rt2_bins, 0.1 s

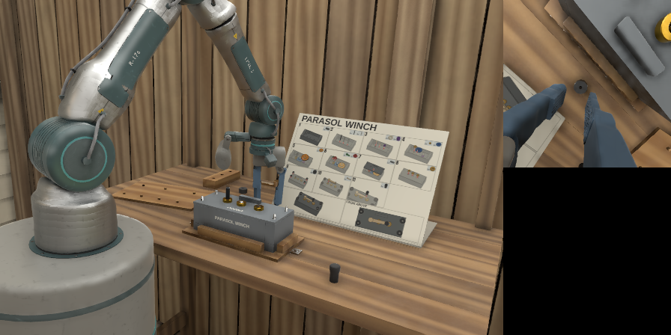R 521 -37 55, 0 0 -100, -68 74 0, 36. Base. Camera -322 -802 465, 70 66 -27, 70 -72 4

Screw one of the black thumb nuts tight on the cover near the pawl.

0 126 127 124 128 128 128 154 128 128 128
